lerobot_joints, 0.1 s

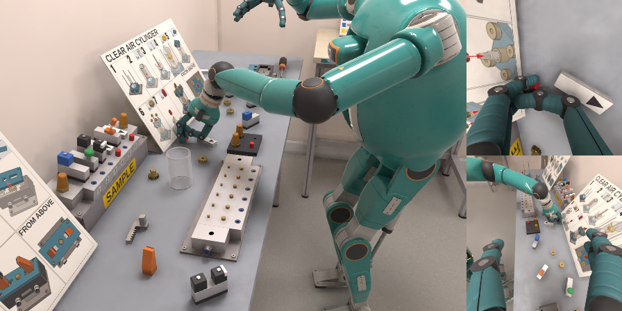R joints 39 70 5 134 101 -65 83, 387 -146 1141, 38 77 -52, 91 -40 8, 126, tips 0 -75 146, 12 74 147, -12 74 147. L joints 75 44 -66 87 -121 65 -140, 603 106 858, 41 -16 -90, -84 32 -44, 0, tips 0 -26 110, 12 -16 147, -12 -16 146. Torso joints 471. Base. Camera 512 1128 1438, -3 -85 -53, -100 3 0
{"right_j1.pos": 38.6, "right_j2.pos": 69.8, "right_j3.pos": 4.6, "right_j4.pos": 133.8, "right_j5.pos": 101.2, "right_j6.pos": -65.4, "right_j7.pos": 83.1, "right_grip.pos": 100, "right_thumb_x.pos": 0.0, "right_thumb_y.pos": -74.9, "right_thumb_z.pos": 145.6, "right_index_x.pos": 11.5, "right_index_y.pos": 73.6, "right_index_z.pos": 146.7, "right_middle_x.pos": -11.5, "right_middle_y.pos": 73.6, "right_middle_z.pos": 146.7, "left_j1.pos": 75.3, "left_j2.pos": 44.3, "left_j3.pos": -65.8, "left_j4.pos": 86.8, "left_j5.pos": -120.6, "left_j6.pos": 64.8, "left_j7.pos": -140.2, "left_grip.pos": 0, "left_thumb_x.pos": 0.0, "left_thumb_y.pos": -25.7, "left_thumb_z.pos": 109.5, "left_index_x.pos": 11.5, "left_index_y.pos": -16.4, "left_index_z.pos": 146.5, "left_middle_x.pos": -11.5, "left_middle_y.pos": -16.4, "left_middle_z.pos": 146.2, "t1.pos": 471.5, "forward.pos": 0.0, "left.pos": 0.0, "turn_left.pos": 0.0}

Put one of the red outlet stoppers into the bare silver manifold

{"right_j1.pos": 39.1, "right_j2.pos": 69.9, "right_j3.pos": 4.5, "right_j4.pos": 133.5, "right_j5.pos": 101.3, "right_j6.pos": -65.5, "right_j7.pos": 83.1, "right_grip.pos": 100, "right_thumb_x.pos": 0.0, "right_thumb_y.pos": -74.9, "right_thumb_z.pos": 145.6, "right_index_x.pos": 11.5, "right_index_y.pos": 73.6, "right_index_z.pos": 146.8, "right_middle_x.pos": -11.5, "right_middle_y.pos": 73.6, "right_middle_z.pos": 146.8, "left_j1.pos": 75.0, "left_j2.pos": 43.5, "left_j3.pos": -66.4, "left_j4.pos": 85.3, "left_j5.pos": -120.4, "left_j6.pos": 64.5, "left_j7.pos": -140.9, "left_grip.pos": 0, "left_thumb_x.pos": 0.0, "left_thumb_y.pos": -27.9, "left_thumb_z.pos": 105.4, "left_index_x.pos": 11.5, "left_index_y.pos": -13.4, "left_index_z.pos": 146.6, "left_middle_x.pos": -11.5, "left_middle_y.pos": -13.8, "left_middle_z.pos": 147.0, "t1.pos": 470.5, "forward.pos": 0.0, "left.pos": 0.0, "turn_left.pos": 0.0}
